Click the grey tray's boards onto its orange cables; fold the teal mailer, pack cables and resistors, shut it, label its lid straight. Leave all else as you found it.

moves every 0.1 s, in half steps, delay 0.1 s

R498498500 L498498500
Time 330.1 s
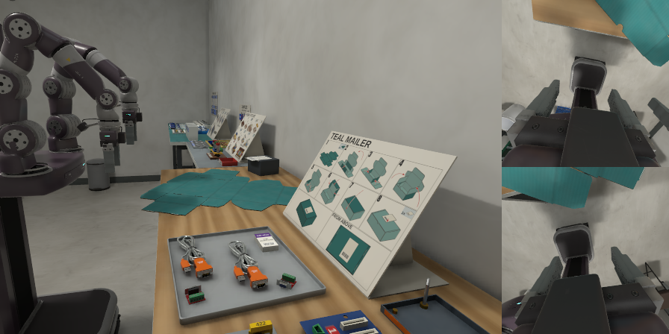C513 R381560502500600501526501403094e334455484 L374546563500600500525500403094e315455570

R498496500 L498496500
R500486500e500488500 L498486500e500488500
R500474500e502472500 L500474500e502472500
R498462500e502460500 L500462500e502460500
R498452500e496456500 L498452500e498456500
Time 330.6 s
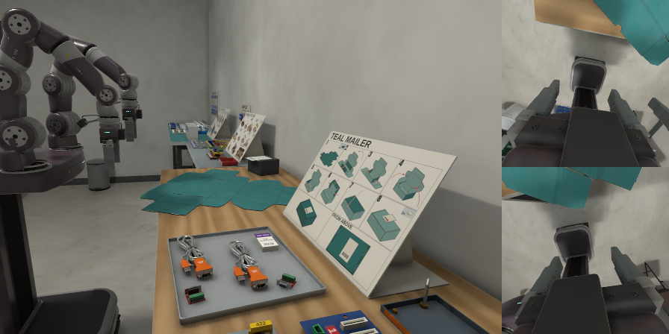C513 R382556502500600501525501403094e334452484 L374542562500600500525500403094e315452570

R498444500e492454497 L498444500e494456500
R498450500e496456500 L498450500e498458500
R498454500e498458500 L498454500e498458500
R500460500e502460500 L498460500e500458500
R500458500e502458500 L500458500e500458500
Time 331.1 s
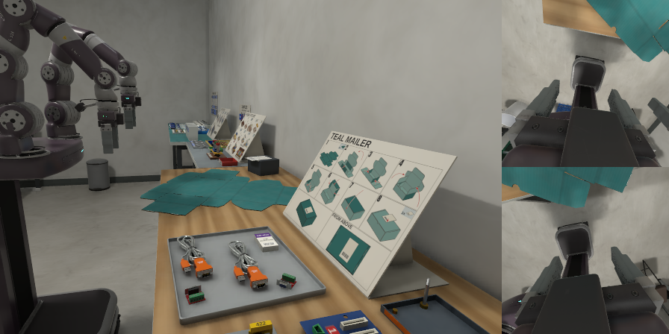C513 R381543502500600501526501403094e333441483 L374529562500600500525500403094e314441570

R500458500e500458500 L500458500e500458500
R498456500e498458500 L498456500e500458500
R498458500e500458500 L498458500e500458500
R498458502e502458500 L498458500e500458500
R498458502e502458500 L500458500e500458500
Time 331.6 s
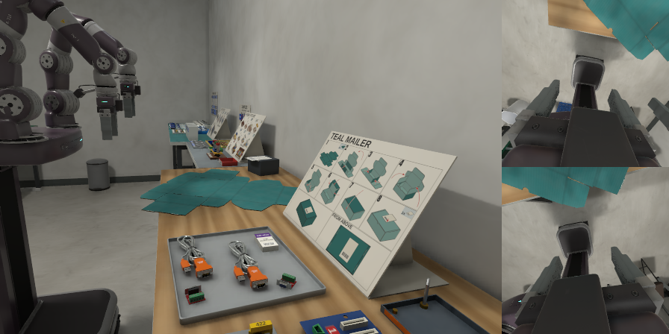C513 R381532502500600501525501403094e333430483 L374518562499600500525500403094e314430570

R500456500e500458500 L500456500e500458500
R500458500e500460500 L498458500e500458500
R498460500e502460500 L498462500e500458500
R498466500e506460502 L498468500e504460500
R498478500e510468503 L498478500e504468500
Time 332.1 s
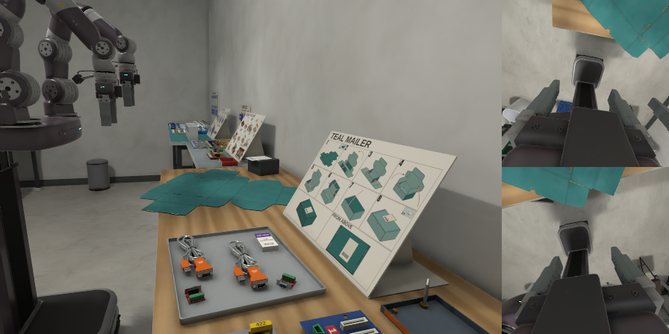C513 R381521502500600501525501403094e333418484 L374507562500600500525500403094e314418570

hold
L500496502
hold
L498496500
hold
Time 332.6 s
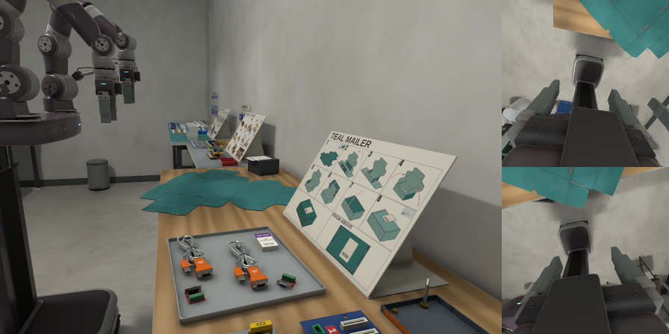C513 R381520502500600501525501403094e334414484 L374505563499600500525500403094e315414570

hold
B504496498
B510489495
B516482493
B522476490
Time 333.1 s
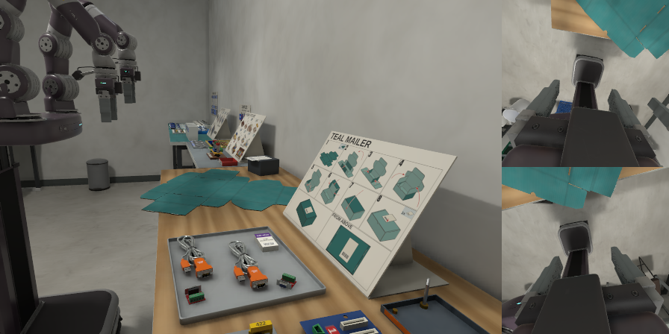C513 R383519500500600501525501403094e336414482 L376505560500600500524500403094e317414568

B528469487
B533463484
B537459482
B541454480
B543451479
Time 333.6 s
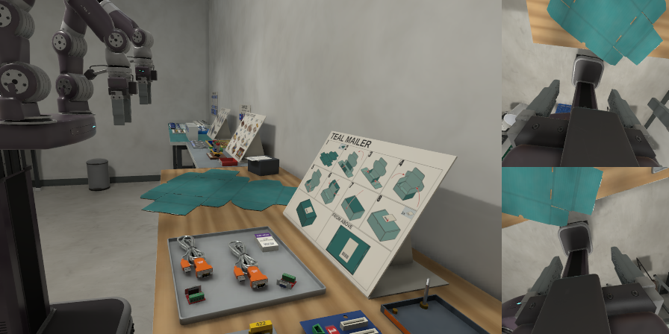C513 R404519480500600501519501402094e353414467 L400505541500600500519500402094e339414554

B545449479
B547447478
B546447477
B546447477
B545450479
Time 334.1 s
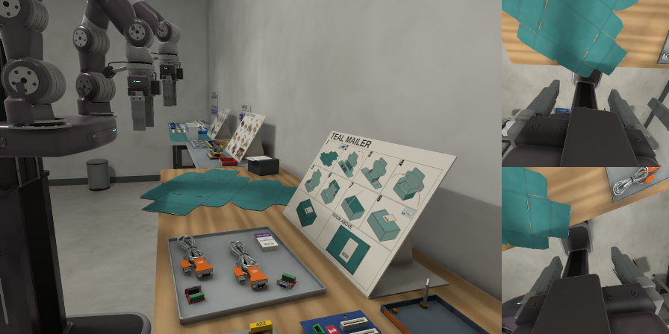C513 R430519450500600501511501401094e378414442 L431505511499600500511500401094e371414530

B542453480
R498498502 B538457481
B535461483
B530467486
B524473489
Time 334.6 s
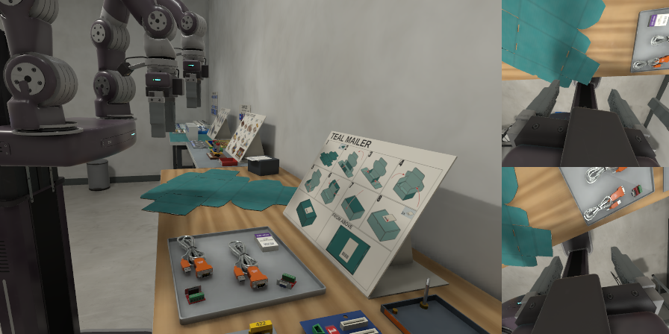C513 R451520423500600501504501400094e399414418 L456505484499600500504500400094e397414506

B518480491
B512486494
B506493497
hold
hold
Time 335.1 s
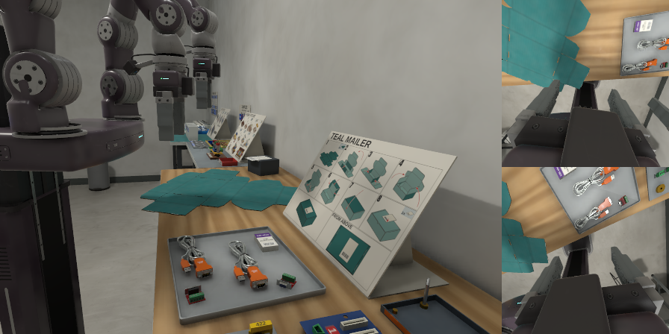C513 R457520413500600501502501400094e406414408 L464505474499600500502500400094e408414496

hold
hold
hold
hold
hold
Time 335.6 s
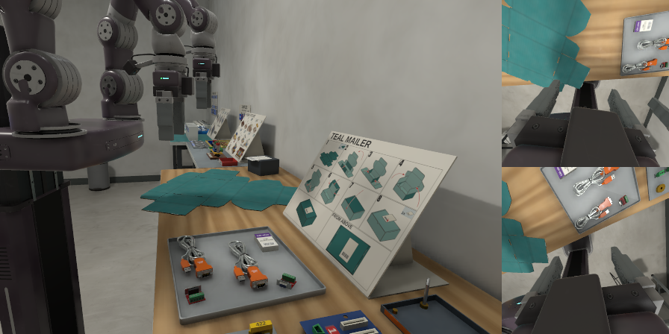C513 R457519414500600501502501400094e407414408 L464505475499600500502500400094e408414496

hold
R505512484500478500500 L510516471496514498500
R515526465500456500500 L525536436490528495500
R522540451500440500500 L539550411488538493500
R526548444500430500479 L543558399487542491494
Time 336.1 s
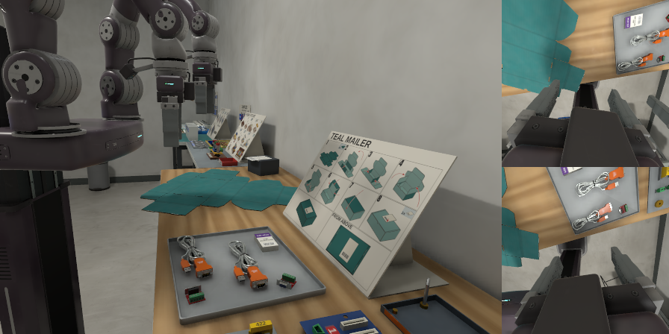C513 R459523409500600501522501403094e410415407 L467510466501600496489496401094e412416493

R526554440498426500500 L544564395485544489500
R524556442498426500471 L541568399485544487493
R522562443498424498500 L539570401485542487500
R522568441498424498500 L539572403485542487500
R524574442498424498500 L539578405485542485500
